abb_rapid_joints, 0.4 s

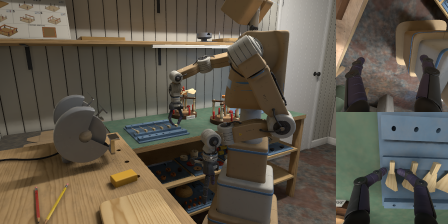R joints 80 7 -112 45 -66 9 82, 478 -204 829, 0 0 -100, 64 77 0, 23, tips 0 -20 146, 0 19 147. L joints -34 -8 0 115 31 -78 55, 130 291 704, 0 0 -100, 0 -100 0, 126, tips 0 75 146, 0 -74 147. Torso joints 558. Base. Camera -56 1135 1263, 39 -89 -24, -92 -40 -1
T_ROB_R: MoveAbsJ [80.5,7.0,-111.7,45.2,-66.4,8.6,81.7], vmax, fine, tool0;
T_ROB_R: g_MoveTo 23.0;
T_ROB_R: Set_thumb [0.0,-20.1,146.2];
T_ROB_R: Set_index [0.0,19.5,146.9];
T_ROB_L: MoveAbsJ [-33.9,-7.6,0.3,114.6,31.5,-78.1,54.5], vmax, fine, tool0;
T_ROB_L: g_MoveTo 126.1;
T_ROB_L: Set_thumb [0.0,74.6,146.0];
T_ROB_L: Set_index [0.0,-74.1,146.5];
Set_torso [557.6];
Set_base [0.0,0.0,0.0];

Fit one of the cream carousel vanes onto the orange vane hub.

T_ROB_R: MoveAbsJ [79.4,6.1,-112.3,43.1,-65.3,8.9,80.9], vmax, fine, tool0;
T_ROB_R: g_MoveTo 23.2;
T_ROB_R: Set_thumb [0.0,-19.7,146.4];
T_ROB_R: Set_index [0.0,19.5,147.2];
